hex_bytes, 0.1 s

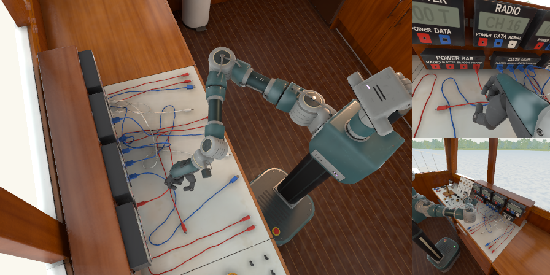R -7 1061 330, -2 89 -46, -100 3 8, 12, tips 18 28 106, 17 66 108, 6 43 74, -10 40 66, -22 39 59. Base. Camera 1985, 7 89 46, 100 -8 0

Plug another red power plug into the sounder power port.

8977D58F1896836679E01800800800800800800800800800800800800800800800800800800
